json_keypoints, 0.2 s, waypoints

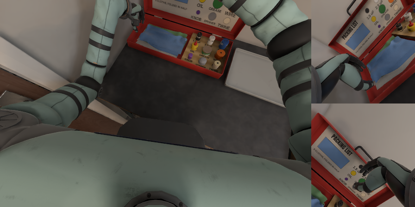R 648 -61 260, 31 -9 -95, 91 -27 32, 31, tips 13 18 104, 18 61 105, 4 61 105. L 589 157 140, 10 -2 -99, -95 28 -10, 38, tips 13 -14 104, 18 -65 105, 3 -64 105. Base. Head 8 66. Camera 110 9 548, 29 6 -95, 14 -99 -2
{"right": {"points": [610.4, -50.1, 373.4, 624.7, -54.2, 251.7, 670.6, -67.8, 268.0], "thumb": [12.9, 17.9, 104.3], "index": [17.8, 60.8, 105.0], "middle": [3.7, 61.4, 105.4]}, "left": {"points": [577.3, 160.2, 259.3, 561.2, 165.5, 137.0, 617.0, 149.1, 142.9], "thumb": [12.7, -13.7, 104.1], "index": [17.8, -65.0, 105.0], "middle": [3.4, -64.4, 104.8]}, "base": [0.0, 0.0, 0.000], "head": [0.140, 1.152]}

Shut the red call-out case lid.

{"right": {"points": [614.7, -50.4, 400.1, 634.5, -56.0, 279.2, 679.5, -69.3, 297.7], "thumb": [13.0, 17.5, 104.4], "index": [17.9, 61.0, 105.0], "middle": [3.7, 61.3, 105.5]}, "left": {"points": [562.8, 163.5, 261.8, 544.6, 168.5, 139.7, 600.3, 152.1, 144.6], "thumb": [12.6, -13.7, 104.1], "index": [17.8, -64.9, 105.0]}, "base": [0.2, 0.0, 0.000]}
